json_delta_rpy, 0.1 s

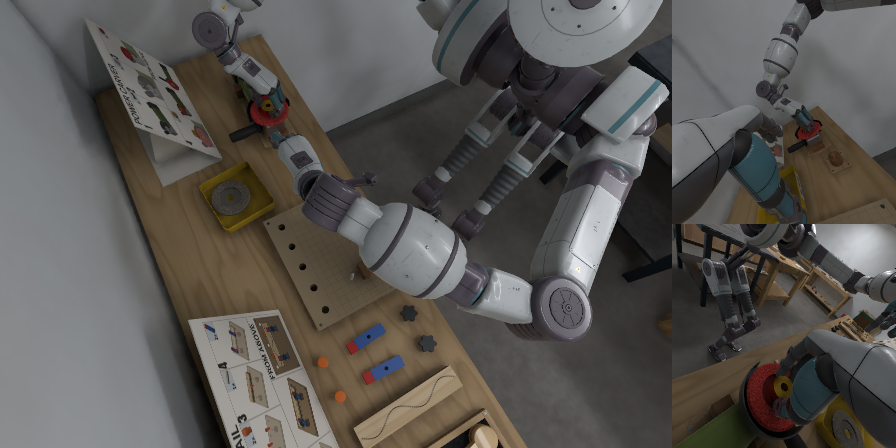R 537 -522 976, -1 2 -100, -24 97 2, 31, tips 19 30 153, 34 82 155, 8 82 154. L 659 -240 1102, -10 -34 -93, 17 92 -36, 119, tips 21 14 151, 30 -130 153, 6 -130 154. Base. Camera 925 154 1868, -28 -27 -92, -72 69 1

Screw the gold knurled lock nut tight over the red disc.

{"right": {"position": {"x": 0.0, "y": -0.3, "z": -0.2}, "rotation": {"roll": 0.2, "pitch": 0.1, "yaw": -12.0}, "grip": 0.15, "thumb": {"thumb_x": -5.0, "thumb_y": -15.8, "thumb_z": 4.0}, "index": {"index_x": 2.0, "index_y": 8.2, "index_z": 3.0}, "middle": {"middle_x": 0.1, "middle_y": 6.1, "middle_z": 3.0}}}
